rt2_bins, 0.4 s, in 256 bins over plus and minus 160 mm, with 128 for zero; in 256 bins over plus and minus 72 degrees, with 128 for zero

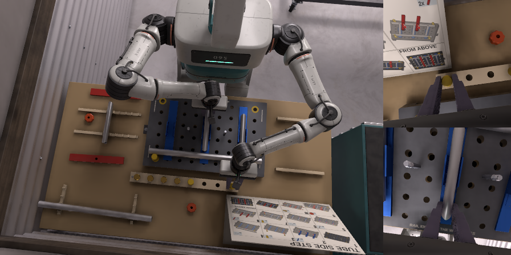R 279 -22 882, 0 0 -100, -1 -100 0, 22. L 571 96 885, 34 0 -94, -1 -100 0, 24. Base. Camera 649 -53 2110, -24 -3 -97, -8 100 -1

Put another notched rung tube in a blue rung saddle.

0 137 127 126 127 128 127 255 128 128 128 128 128 128 255 128 128 128
